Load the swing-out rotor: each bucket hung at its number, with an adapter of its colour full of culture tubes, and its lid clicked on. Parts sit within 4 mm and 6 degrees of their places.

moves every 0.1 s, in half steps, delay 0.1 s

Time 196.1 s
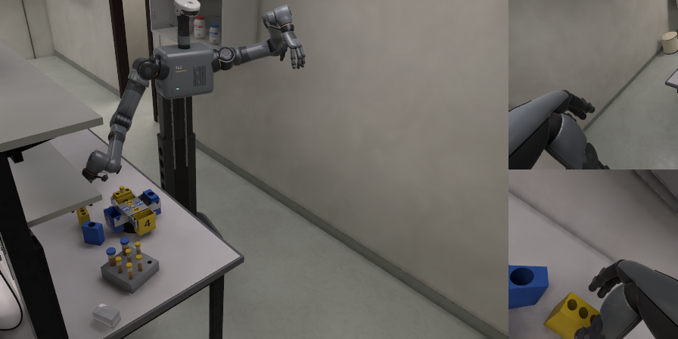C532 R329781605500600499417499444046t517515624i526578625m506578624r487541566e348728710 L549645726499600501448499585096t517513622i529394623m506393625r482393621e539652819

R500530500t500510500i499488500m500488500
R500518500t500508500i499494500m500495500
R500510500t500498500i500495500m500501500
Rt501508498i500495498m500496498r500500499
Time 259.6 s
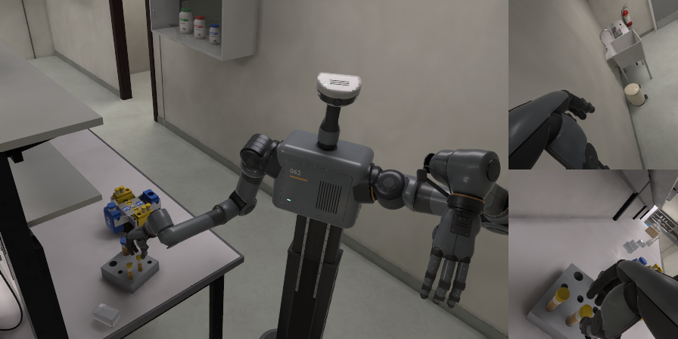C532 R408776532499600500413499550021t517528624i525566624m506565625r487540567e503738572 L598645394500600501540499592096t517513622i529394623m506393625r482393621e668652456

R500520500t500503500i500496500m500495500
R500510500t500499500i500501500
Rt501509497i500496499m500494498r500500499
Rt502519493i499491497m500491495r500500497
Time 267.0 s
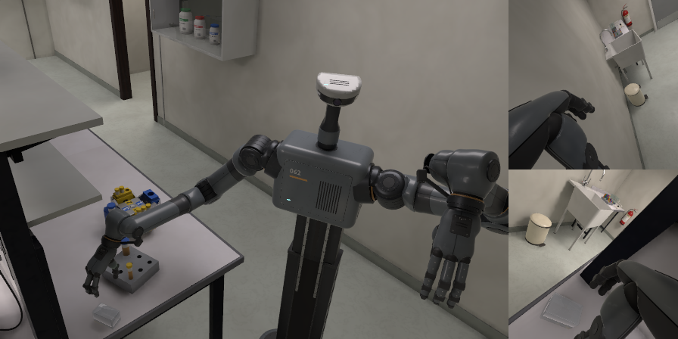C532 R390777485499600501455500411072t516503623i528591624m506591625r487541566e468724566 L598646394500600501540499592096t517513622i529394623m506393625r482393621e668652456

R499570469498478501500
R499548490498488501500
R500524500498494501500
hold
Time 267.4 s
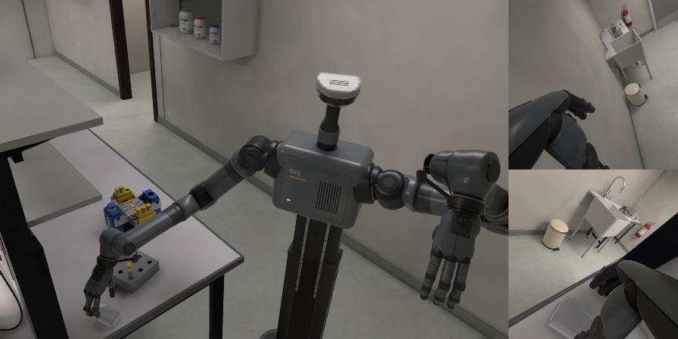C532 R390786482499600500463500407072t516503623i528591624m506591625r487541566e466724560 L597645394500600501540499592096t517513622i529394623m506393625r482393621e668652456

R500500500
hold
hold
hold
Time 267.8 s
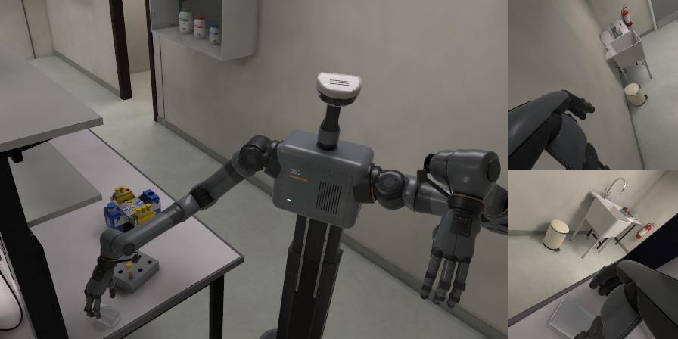C532 R390786482499600500463500407072t516503623i528591624m506591625r487541566e466724560 L598645394500600501540499592096t517513622i529394623m506393625r482393621e668652456

R497516505t501507500i499493500m500494500
R497536509501500497500t501513500i499488500m500489500
R500548506t500513500i499487500m500488500
R501552502500500500500t500511500i499488500m500488500
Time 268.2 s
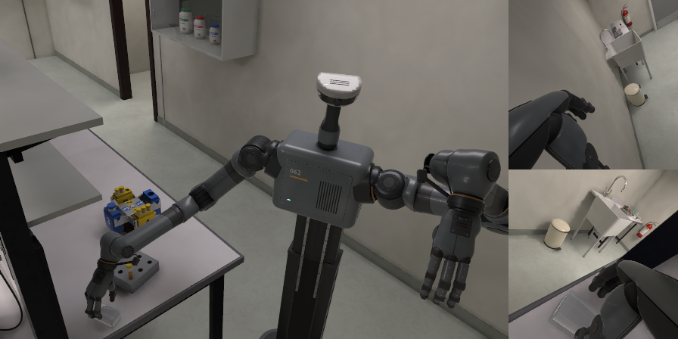C532 R390792484500600501463500407050t517514623i527580625m506581625r487541566e466725558 L598645394500600501540499592096t517513622i529394623m506393625r482393621e668652456

R500540500t500501500i500499500m500499499
R500520500t501510499i500496500m500496499r500500498
R501510502t502522496i499491499m500492498r500500497
R500504500t502528493i499486497m500487496
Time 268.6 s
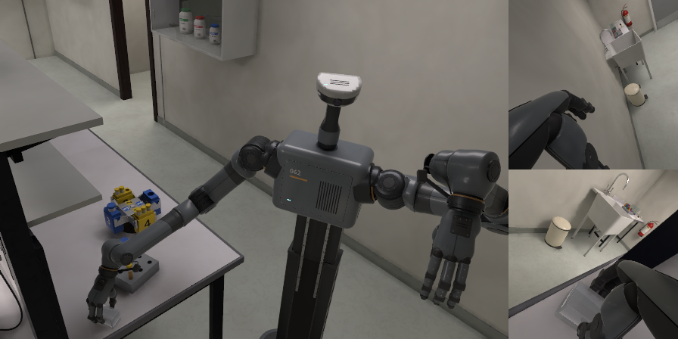C532 R390798484499600500463500407041t517518623i526576625m506576624r487541565e466725555 L598645394500600501540499592096t517513622i529394623m506393625r482393621e668652456

R500504500r500500497
Rt503529492i499483496m500485496r500500497
hold
Ri499484497r500500497
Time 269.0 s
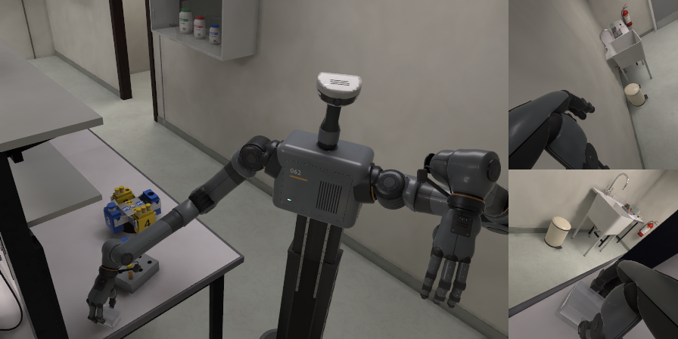C532 R390798484499600500463500407040t517519623i526575624m506576624r487541561e467725555 L598645394500600501540499592096t517513622i529394623m506393625r482393621e668652456

R500500500t503528493
R500486500500502500500t502526493i499485497m500487496r500501497
R499464503500506500500t502525494i499486498m500487497
R499430509500514500500t502524494m500488497r500501498
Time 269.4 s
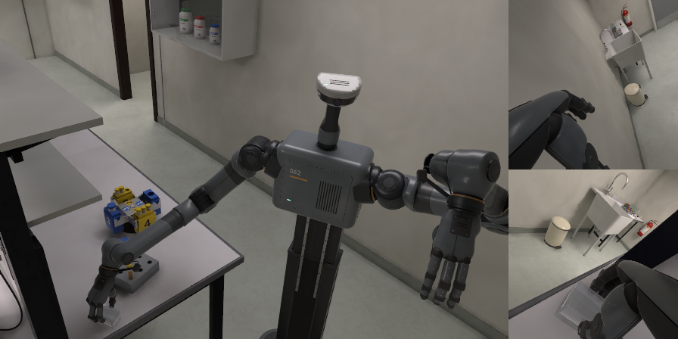C532 R390794484499600500461500408040t516519623i526575625m506576624r487541558e467725558 L597645394501600501540499592096t517513622i529394623m506393625r482393621e668652456

R501404516500524500500t503523495i499487498r500501499
R502394535500534500500t503522495i499488497m500489497r500501499
R505394555500542500500t502520496i499489498
R505408576500548500500m500490498
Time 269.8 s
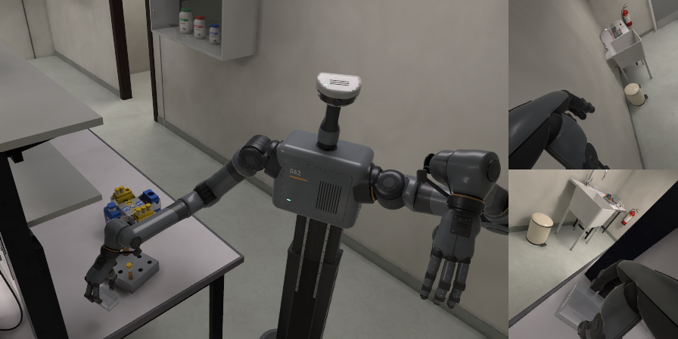C532 R390772491499600500440500420040t517518623i526575625m506576624r486543557e471725569 L598645394500600501540499592096t517513622i529394623m506393625r482393621e668652456

R504424593499554498500t502520496e544512549
R505442605499558498500e553516542
R506458615502560499500
R508474621502562499500
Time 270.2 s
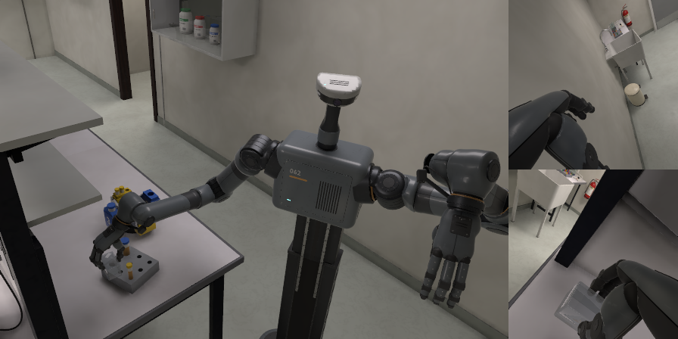C532 R391758513499600500412499453041t517518623i526575625m506575625r486543556e482728580 L597645394500600501540499592096t517513622i529394623m506393625r482393621e667652456

R509484623502562499500
R509492623502564499500
R509500623502564499500
R509504625502562499500
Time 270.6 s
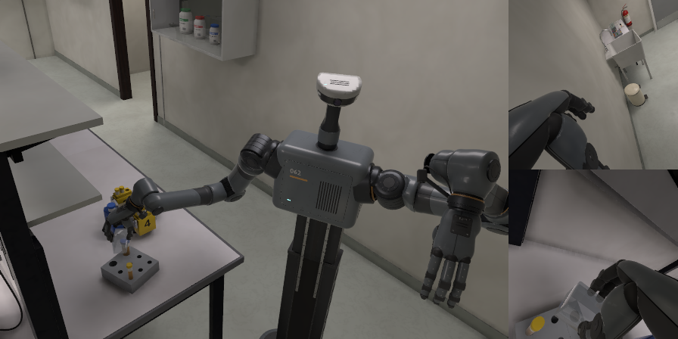C532 R393755540499600500400499499041t517518623i526575625m506575625r486543556e494731584 L598645394500600501540499592096t517513622i529394623m506393625r482393621e668652456

R509504625502562499500
R509504625501560497500
R509504623499556498500e519500507
R509504623502552499500
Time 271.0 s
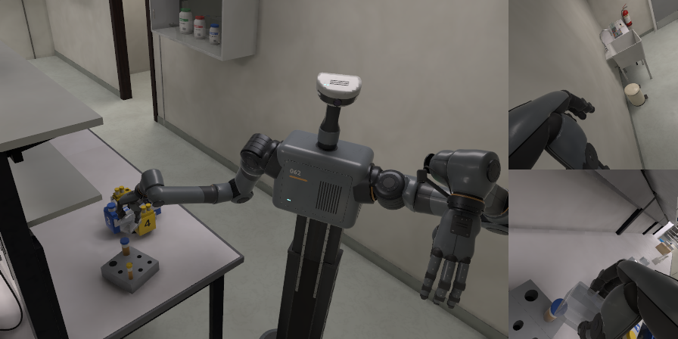C532 R395755571499600500412499547041t517518623i526575625m506575625r486543556e501732585 L598645394500600501540499592096t517513622i529394623m506393625r482393621e668652456

R509504623502546499500
R508502615502538499500
R508502600502532499500
R506502574502522499500
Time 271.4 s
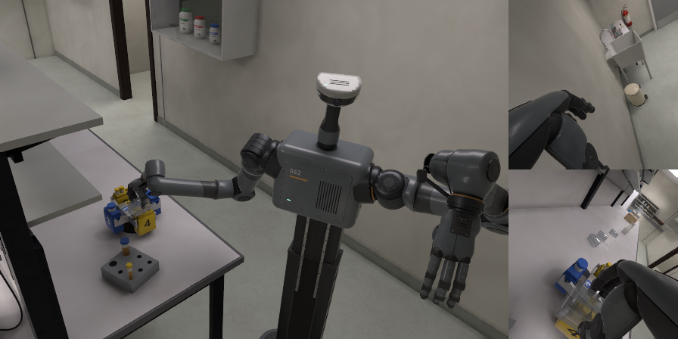C532 R397756592499600500427499568041t517518623i526575625m506575625r486543556e502731587 L598645394500600501540499592096t517513622i529394623m506393625r482393621e668652456

R502500547500512500500
R501498523
hold
R500500500502500499500
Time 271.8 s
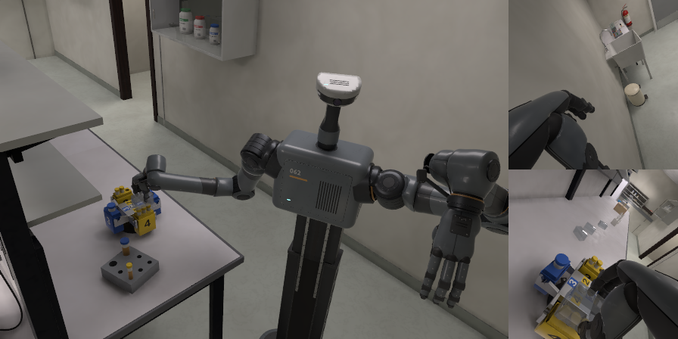C532 R397756599499600500430499572041t517518623i526575625m506575625r486543556e503731588 L598645394500600501540499592096t517513622i529394623m506393625r482393621e668652456

hold
R499502498
R499516498502502499500e503498503
R500534500
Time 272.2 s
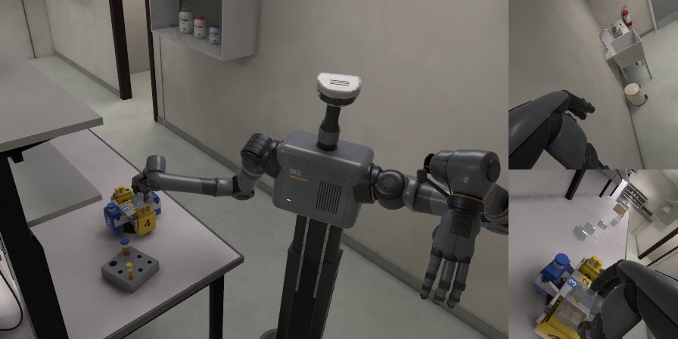C532 R397757599500600501431499572041t517518623i526575625m506575625r486543556e503731588 L598645394500600501540499592096t517513622i529394623m506393625r482393621e668652456

R500544500
R502544499
R502536499
R499524498
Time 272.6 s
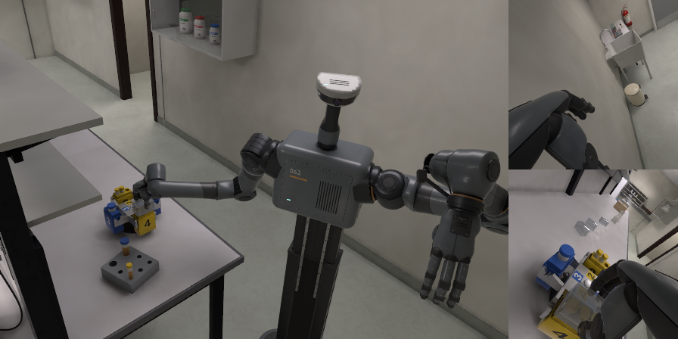C532 R397766599500600501431499573041t517518623i526575625m506575625r486543556e504732586 L598645394500600501540499592096t517513622i529394623m506393625r482393621e668652456

R500518500
R500514500
hold
hold
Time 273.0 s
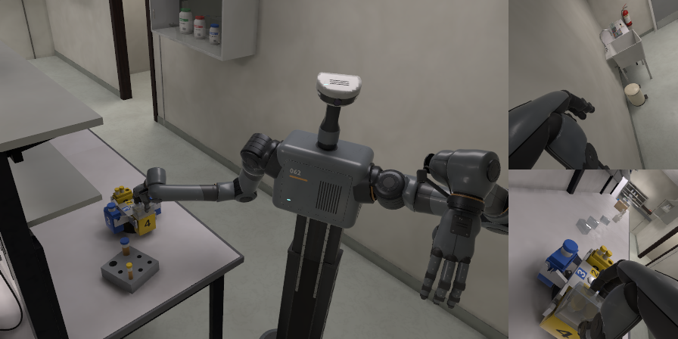C532 R397769599500600502431499573041t517518623i526575625m506576625r486543556e504732586 L598645394500600501540499592096t517513622i529394623m506393625r482393621e668652456

hold
hold
hold
hold
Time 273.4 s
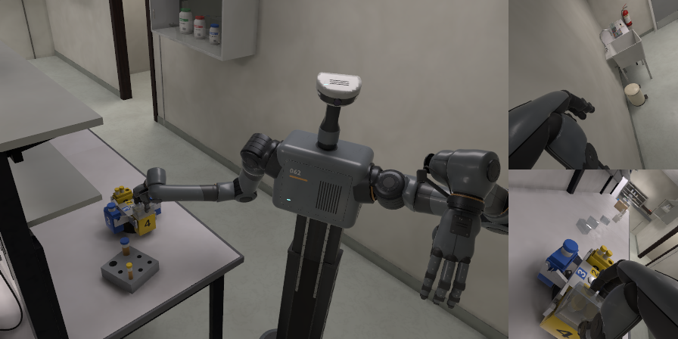C532 R397769599500600502431499573041t517518623i526575625m506576625r486543556e504732586 L598645394500600501540499592096t517513622i529394623m506393625r482393621e668652456

R500510500
R500518500
R502526499499500498500
R502534499t503522495i499488498m500489497
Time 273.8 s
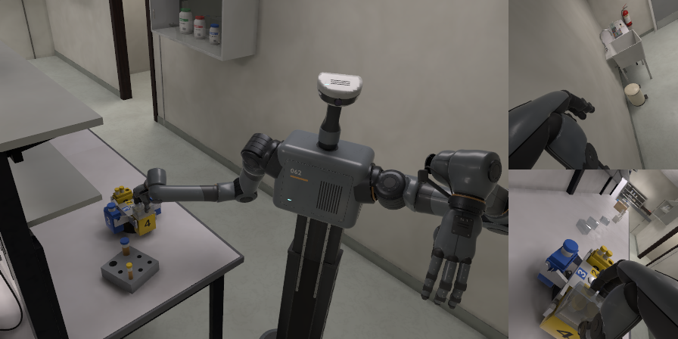C532 R397770599499600502431498572040t517518623i526575625m506575624r486543556e504732585 L599646394500600501540499592096t517513622i529394623m506393625r482393621e668652456

R501538502t502523495
R501540502t502525495i499487498m500488497
R501538502t502526494i499486497
Rt503527493m500487496
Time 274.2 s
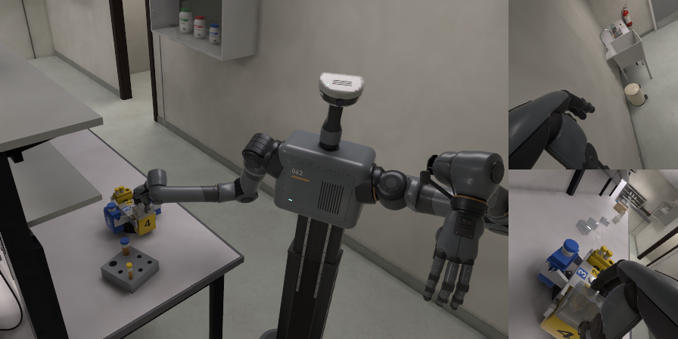C532 R397770599498600502431497572040t516519623i526575625m506575624r486543556e504732585 L599646393500600501540499592096t517513622i529394623m506393625r482393621e668652456

hold
R501538502t503528493m500487497
Rt503529493i499485497
R501536502
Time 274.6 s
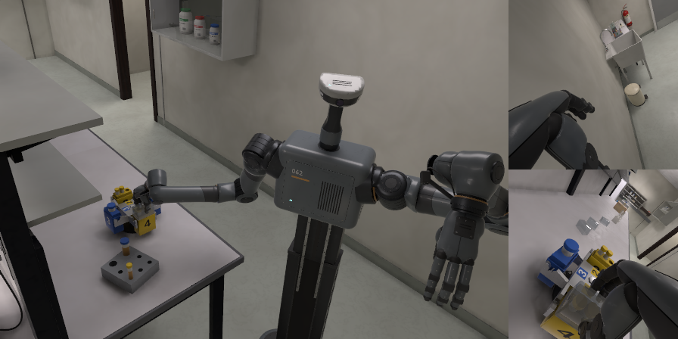C532 R397770599498600502431497572040t516518623i526575624m506575623r486543556e504732585 L599646393500600501540499592096t517513622i529394623m506393625r482393621e668652456

R501524502
R501512502
R501502502
R501494502
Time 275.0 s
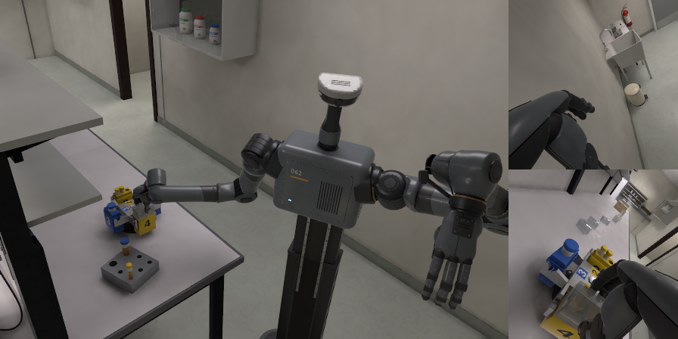C532 R397770599500600502431499573040t516518623i526575624m506575624r486543556e504732585 L598646394500600501540499592096t517513622i529394623m506393625r482393621e668652456

R502488499t503527494i499486498
R502484499t502525494i499487498m500488497
Rt502523495i499487498m500488497
R502490499t502522495i499488498m500489497
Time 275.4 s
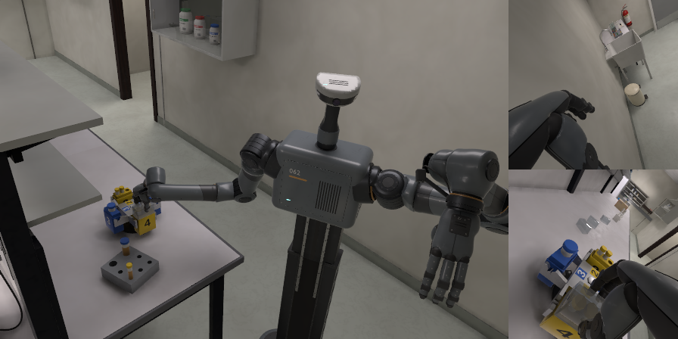C532 R397768599500600501431499573040t517518623i526575625m506575625r486543556e504732586 L597645394500600501540499592096t517513622i529394623m506393625r482393621e668652456

Rt502520496i499489498m500490497
Rt502519496
R500498500t501515497i499491498m500492498
R502506499t500506499i500497499m500497499
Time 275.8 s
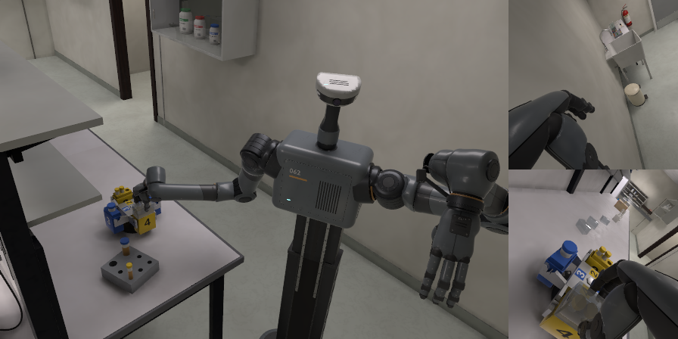C532 R397768599500600502431499573041t517518623i526575625m506575625r486543556e504732586 L597645394501600501540499592096t517513622i529394623m506393625r482393621e668652456

R502512499t500499500i500501500m500501500
R502508499i500501500
R502500499t500499500i500502500m500502500
Rt500498500i500502500m500502500
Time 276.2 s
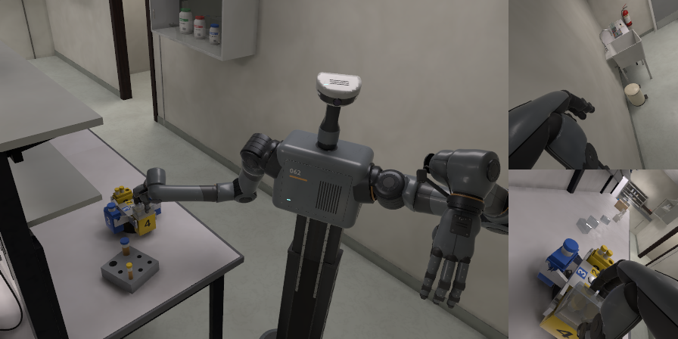C532 R397770599500600502431499573045t517516624i526577625m506577625r486543556e504732585 L598645394500600501540499592096t517513622i529394623m506393625r482393621e668652456

R501496502t500495500i500505500m500505500r500500501
R501484502t500495500m500505500r500499505
R499468498m500503500e495494512
R502456485t500499500r500499505
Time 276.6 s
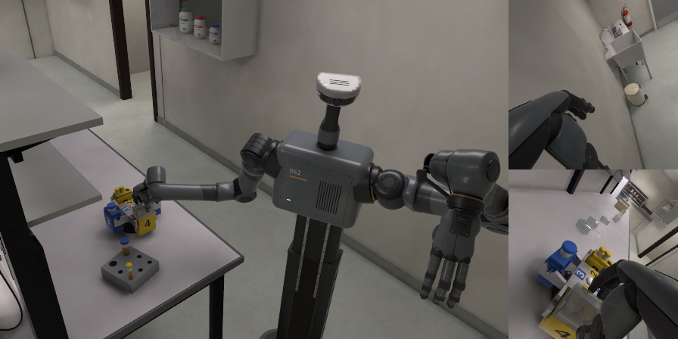C532 R397766599500600501431499573054t517511624i527582625m506582625r487542560e504732586 L597645394500600501540499592096t517513622i529394623m506393625r482393621e668652456

R502450466500498500500r500499505
R502460432500494500500r500499505
R505476402500490500500
R507486387500490500500
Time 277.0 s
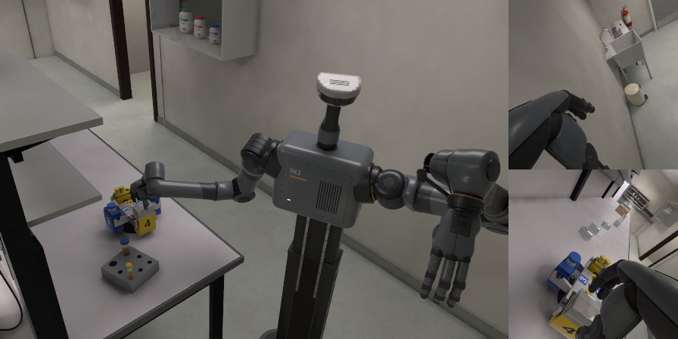C532 R398758585500600501428499570055t517511624i527582625m506582625r487540566e502733583 L598645394500600501540499592096t517513622i529394623m506393625r482393621e668652456

R506492383500488500500e486512469
R504498384500486500500e484510469
R504500386499486498500e483510465
R506502385497486499500e481510460
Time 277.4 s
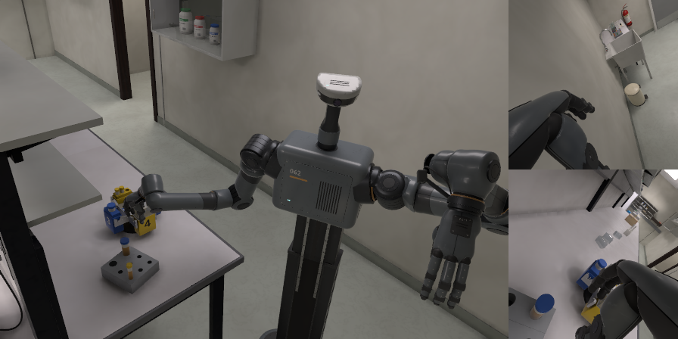C532 R399757559499600502422499562055t517511624i527582625m506582625r487540566e499736576 L598645394500600501540499592096t517513622i529394623m506393625r482393621e668652456

R506506385498486501500e481510458
R506512383500488500500e482510455
R507518387500488500500e481508453
R505532402500490500500e489506457
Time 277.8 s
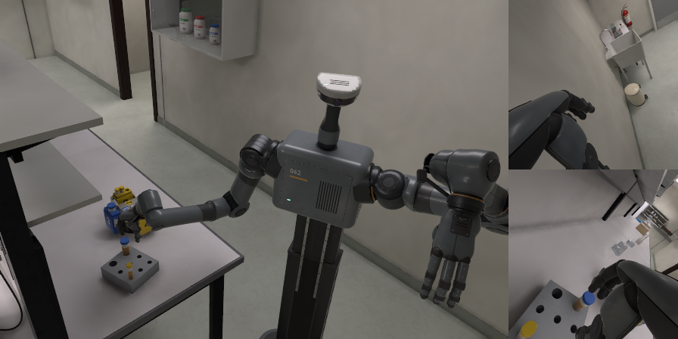C532 R401760531499600502416498554055t517511624i527582625m506582625r487540566e495738566 L598646394500600501540499592096t517513622i529394623m506393625r482393621e668652456

R505544421498492501500e496506466
R504542451497494499500
R502534479
R500520494
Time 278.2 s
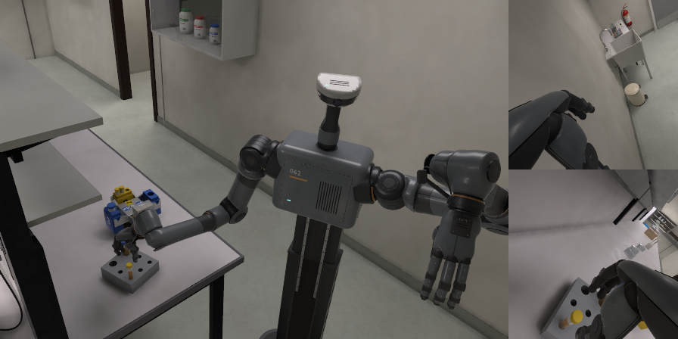C532 R401768521500600501414499551055t517511624i527582625m506582625r487540566e494739561 L598646394500600501540499592096t517513622i529394623m506393625r482393621e668652456

R500508500
hold
hold
R501506502501500502500t500503500i500498500m500498500
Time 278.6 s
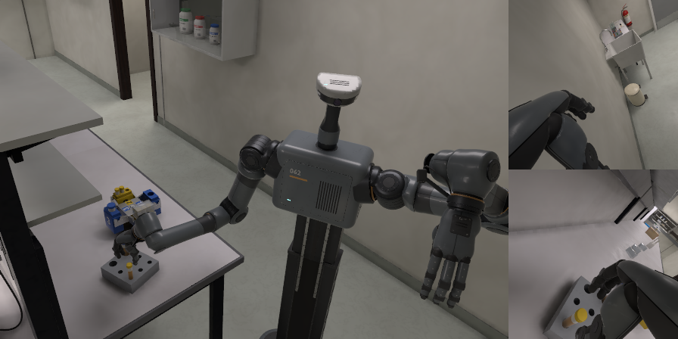C532 R401769521500600501414499551055t517511624i527582625m506582625r487540566e495739561 L598645394500600501540499592096t517513622i529394623m506393625r482393621e668652456

R500514506t500508500i499492500m500492500
R499516504t500512500i499488500m500488500
R501518502498500501500t500511500i499488500m500488500
R500526500t500510500i499488500m500488500
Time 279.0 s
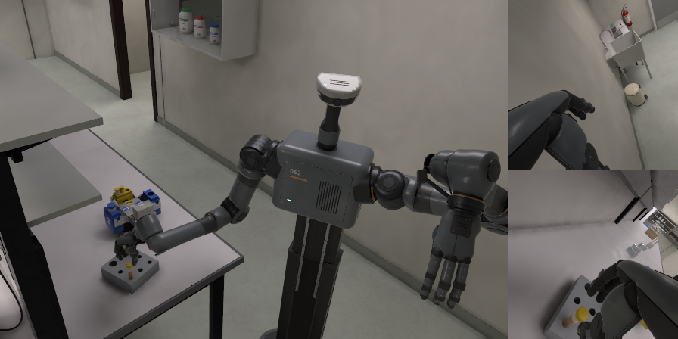C532 R401772522499600501414499551032t517522624i526571625m506571625r487540566e496739562 L598645394500600501540499592096t517513622i529394623m506393625r482393621e668652456

R500534500t500510500i499489500m500489500
R500530500t500509500i499494500m500494500
R500518500t500503500i500496500m500496500
R501510502t501503499i500496499m500497499
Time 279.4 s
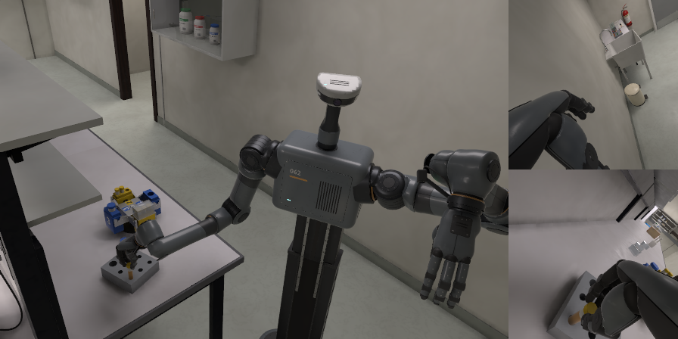C532 R401778522498600500414498551015t517530624i525561625m506562625r487540566e497739561 L598645394500600501540499592096t517513622i529394623m506393625r482393621e668652456

Rt501513495i499492497m500492496r500500498
Rt502520493i499490496m500490495r500500497
Rt502517494i499492497m500492496r500500497
Rt501511497i500495498m500495498r500500497
Rt501511497r500500497
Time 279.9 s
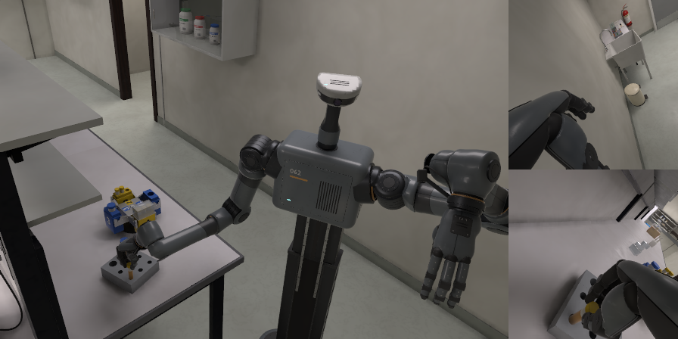C532 R401778522498600500414498551012t517531623i525559624m506560624r487541563e497739562 L598645394500600501540499592096t517513622i529394623m506393625r482393621e668652456

R500498500t501514496i499493498m500493497r500500497
R500482500r500500497
R498458501
R498426501t502514496r500501497e482496502
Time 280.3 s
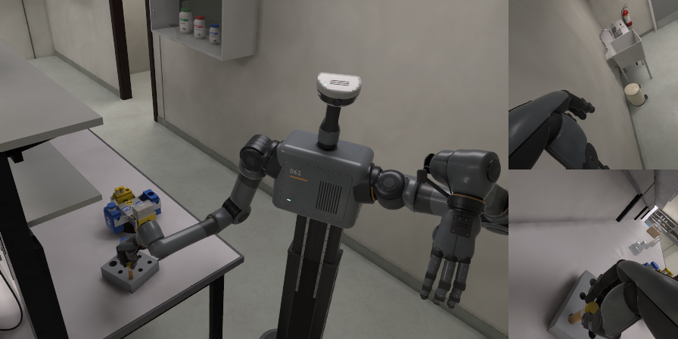C532 R401776522499600500414499551012t516531623i525559624m506560624r487541560e497739561 L598645394500600501540499592096t517513622i529394623m506393625r482393621e668652456

R497400505500502500500e475494499
R494390527500506500500e470490499
R485394553500510500500r500501499e466488506
R477414580499512498500
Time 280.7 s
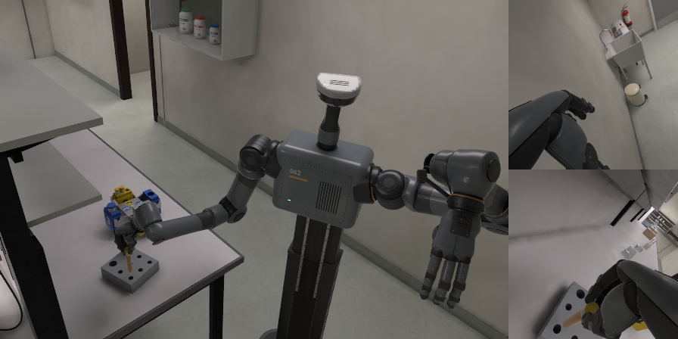C532 R400754526498600500416498554012t517531623i525559624m506560624r487542557e491737562 L598646394500600501540499592096t517513622i529394623m506393625r482393621e668652456

R471434601500512500500
R468454614502514499500
R466468619502516499500
R466480619500518500500
